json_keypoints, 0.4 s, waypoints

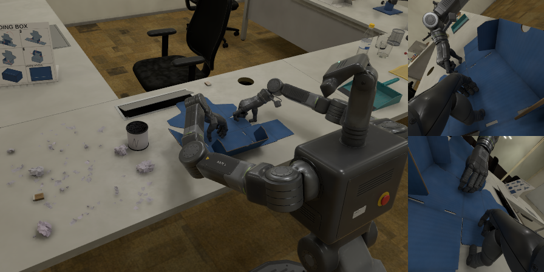R 669 -139 1, 6 14 -99, 37 92 16, 30, tips 16 16 107, 16 78 108, 6 44 74, -10 40 66, -22 39 59. L 614 49 17, 0 0 -100, -5 100 0, 44, tips 14 -18 124, 21 -77 125, 4 -76 125, -13 -78 122, -28 -79 109. Base. Camera -370 760 963, 66 -43 -61, -51 -86 6
{"right": {"points": [661.5, -156.2, 119.6, 659.9, -161.7, -2.8, 678.3, -116.1, 5.0], "thumb": [15.7, 15.9, 106.9], "index": [15.9, 77.6, 107.9], "middle": [6.3, 43.7, 74.0], "ring": [-10.1, 39.9, 65.9], "little": [-21.6, 39.4, 59.3]}, "left": {"points": [613.5, 49.0, 137.4, 612.5, 80.5, 17.3, 615.6, 16.9, 17.5], "thumb": [14.0, -17.8, 124.3], "index": [21.2, -76.6, 125.4], "middle": [4.1, -76.1, 125.0], "ring": [-12.8, -77.5, 122.0], "little": [-27.6, -79.2, 109.3]}, "base": [0.0, 0.0, 0.000]}

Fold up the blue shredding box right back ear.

{"right": {"points": [662.7, -151.1, 119.8, 660.7, -155.3, -2.5, 678.7, -111.2, 5.2], "thumb": [16.1, 17.6, 106.3], "index": [16.0, 78.4, 107.2], "middle": [6.3, 43.7, 74.1], "ring": [-10.2, 40.0, 66.2], "little": [-21.1, 39.4, 59.8]}, "left": {"points": [613.0, 50.2, 122.5, 611.3, 81.7, 2.5, 614.3, 19.1, 2.4], "thumb": [14.0, -18.8, 124.3], "index": [21.1, -77.4, 125.8], "middle": [4.1, -76.0, 125.0], "ring": [-12.8, -77.9, 121.9], "little": [-27.6, -79.0, 109.3]}, "base": [0.0, -0.1, -0.001]}
